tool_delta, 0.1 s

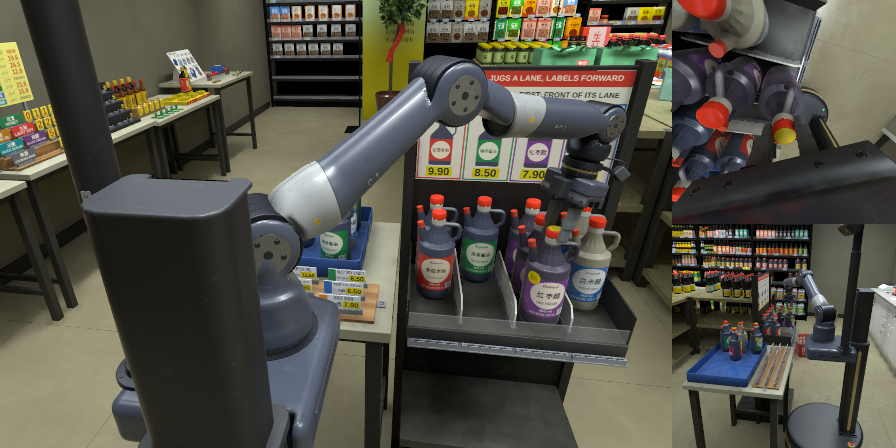R 433 415 798, -20 98 -8, 35 -1 -94, 30. Base. Camera 642, -1 44 90, 100 2 0

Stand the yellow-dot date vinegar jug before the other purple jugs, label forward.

R502500509500500500471
